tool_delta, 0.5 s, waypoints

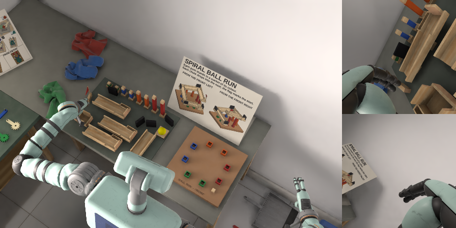R 485 1457 476, 2 82 57, 2 -57 82, 81, tips 13 -10 103, 18 89 104, 3 90 105. L -424 1667 952, -25 96 13, -49 -1 -87, 71, tips 13 2 105, 18 -82 105, 3 -81 106. Base. Camera 2501, 1 87 49, 100 -1 0

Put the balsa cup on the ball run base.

R500500500500500500500t500500500i500500500m500500500 L509500527500491499502t500502500i501499500m500499500 B500500500
